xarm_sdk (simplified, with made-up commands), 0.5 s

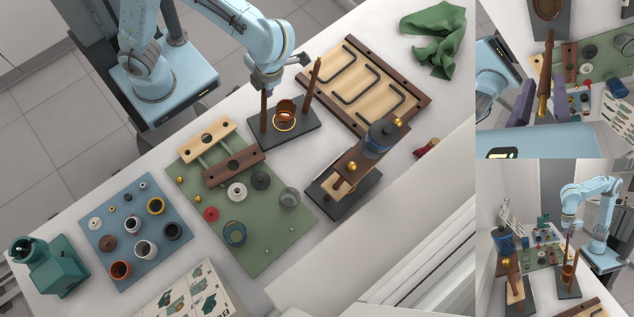R 498 174 278, 0 0 -100, 100 -5 0, 28. Base. Camera 852 -145 1055, -31 18 -93, 61 79 -5
arm.set_servo_cartesian([498.0, 173.5, 278.1, 179.9, -0.1, 86.9])
arm.set_gripper_position(330)
base.move(0.0, 0.0, 0.0)

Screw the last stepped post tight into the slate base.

arm.set_servo_cartesian([491.7, 184.4, 278.1, 179.8, 0.1, 148.0])
